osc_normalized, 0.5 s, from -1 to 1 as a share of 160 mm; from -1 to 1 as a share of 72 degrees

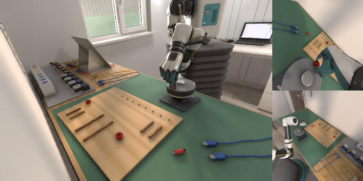R 441 -293 105, 0 1 -100, 81 -59 0, 14, tips 10 27 123, 16 66 125, 7 45 62, -10 43 56, -22 42 51. Base. Camera 975 -434 387, -88 -3 -48, 1 100 -9

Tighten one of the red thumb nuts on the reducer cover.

[-0.002, 0.001, 0.002, -0.002, 0.003, 0.002, 0.63, 0.026, -0.001, 0.006, -0.005, 0.014, 0.007, -0.006, -0.010, 0.057, 0.002, -0.009, 0.046, -0.002, -0.009, 0.038, 0.000, 0.000, 0.000]
